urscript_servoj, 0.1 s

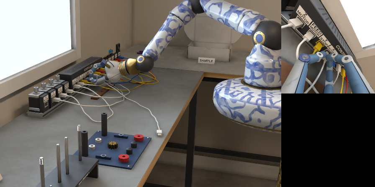R joints 37 69 40 100 -1 -48 27, 751 -71 58, 94 -6 -33, 7 -92 39, 4, tips 0 -14 145, 1 1 140, -9 11 145. Torso joints 585. Base. Camera 111 1491 527, 25 -92 -31, -96 -27 2
servoj([0.6515, 1.2033, 0.6993, 1.7406, -0.0204, -0.8325, 0.4649])
rq_move(249)
set_thumb([0.000, -0.014, 0.145])
set_index([0.001, 0.001, 0.140])
set_middle([-0.009, 0.011, 0.145])
set_torso([0.585])
set_base([0.000, 0.000, 0.0000])

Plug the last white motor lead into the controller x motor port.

servoj([0.6875, 1.2408, 0.7358, 1.7114, -0.0667, -0.7861, 0.5293])
rq_move(255)
set_thumb([0.000, 0.000, 0.139])
set_index([-0.004, -0.002, 0.137])
set_middle([0.006, -0.003, 0.134])
set_base([0.000, 0.000, -0.0001])
